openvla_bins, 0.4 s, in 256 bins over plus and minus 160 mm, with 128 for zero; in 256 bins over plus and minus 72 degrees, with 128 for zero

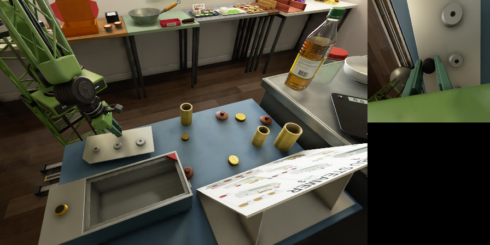R -270 44 715, 31 59 75, 28 69 -66, 26. Base. Camera 1508, -1 -69 -72

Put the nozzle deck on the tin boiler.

128 100 95 129 147 149 4 128 128 128
